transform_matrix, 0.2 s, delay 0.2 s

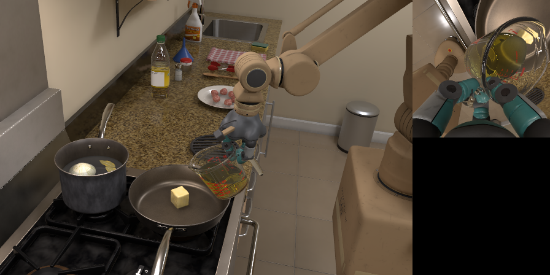R 479 154 1173, 4 -2 -100, 54 -84 4, 7, tips 0 -14 117, 12 7 121, -12 7 121. Camera 410 1077 1728, 14 -86 -49, -98 -20 6
matrix: 0.842 0.538 0.038 0.479 0.539 -0.842 -0.020 0.154 0.021 0.037 -0.999 1.173; gripper: 0.007; thumb: 0.000 -0.014 0.117; index: 0.012 0.007 0.121; middle: -0.012 0.007 0.121

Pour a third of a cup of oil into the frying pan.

matrix: 0.842 0.538 0.044 0.479 0.539 -0.842 -0.018 0.154 0.028 0.039 -0.999 1.176; gripper: 0.001; thumb: 0.000 0.004 0.103; index: -0.013 -0.005 0.096; middle: 0.013 -0.005 0.097
